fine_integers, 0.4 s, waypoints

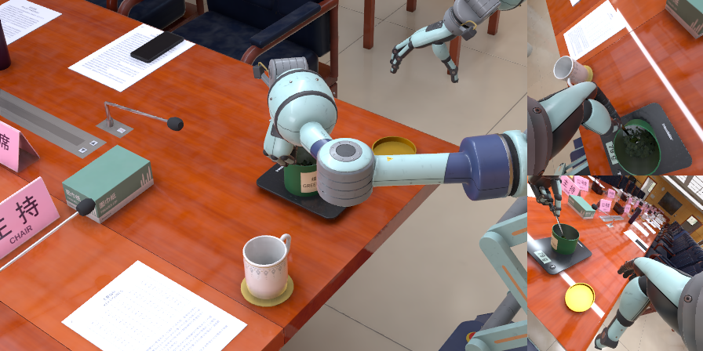R 465 -73 965, -1 0 -100, 97 26 -1, 96, tips 15 -21 117, 21 115 119, 4 116 120, -13 115 117. L 587 270 897, 5 -50 -87, 11 -86 50, 0, tips 16 -41 123, 17 -53 125, 7 -45 63, -10 -44 56. Camera -331 1417 2041, 51 -59 -63, -78 -62 -5
46505,-7324,96509,-19122,-24864,150,9600,1528,-2139,11741,2118,11514,11864,364,11558,11973,-1297,11538,11656,58680,26964,89696,26108,1690,273,0,1633,-4091,12342,1738,-5262,12482,653,-4539,6295,-1021,-4350,5573

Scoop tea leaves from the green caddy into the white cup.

46494,-7318,96517,-19124,-24864,149,9600,1503,-2223,11753,2112,11553,11876,368,11560,11969,-1290,11462,11719,58587,25628,88533,25284,1689,161,26,1979,-5875,11566,1968,-3448,11648,651,-4544,6294,-1020,-4357,5575
